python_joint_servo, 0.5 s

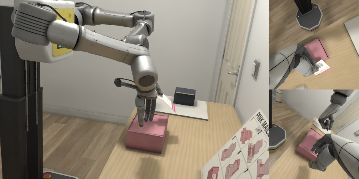R joints 69 75 -78 99 126 -54 -67, 601 -322 153, 3 0 -100, 1 100 0, 35, tips 14 25 134, 25 76 135, 7 76 135, -11 77 131. L joints 92 14 -88 95 73 -81 -67, 625 -119 195, 80 16 -57, 56 11 82, 0, tips 17 -42 134, 18 -53 134, 7 -49 68, -11 -46 60. Torso joints 811. Base. Camera 753 -1254 559, -19 94 -30, 97 23 9
right.servo_j([1.213, 1.308, -1.370, 1.727, 2.193, -0.937, -1.175])
right.gripper.move(0.035)
right.move_thumb(0.014, 0.025, 0.134)
right.move_index(0.025, 0.076, 0.135)
right.move_middle(0.007, 0.076, 0.135)
right.move_ring(-0.011, 0.077, 0.131)
left.servo_j([1.613, 0.250, -1.539, 1.657, 1.269, -1.421, -1.169])
left.gripper.move(0.000)
left.move_thumb(0.017, -0.042, 0.134)
left.move_index(0.018, -0.053, 0.134)
left.move_middle(0.007, -0.049, 0.068)
left.move_ring(-0.011, -0.046, 0.060)
torso.move(0.811)
base.move(0.000, 0.000, 0.000)

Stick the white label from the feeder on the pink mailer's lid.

right.servo_j([1.215, 1.308, -1.370, 1.728, 2.192, -0.937, -1.172])
right.move_thumb(0.015, 0.025, 0.134)
right.move_index(0.025, 0.076, 0.136)
right.move_middle(0.006, 0.076, 0.135)
left.servo_j([1.635, 0.156, -1.536, 1.591, 1.263, -1.373, -1.301])
left.move_thumb(0.019, -0.062, 0.126)
left.move_index(0.022, -0.035, 0.125)
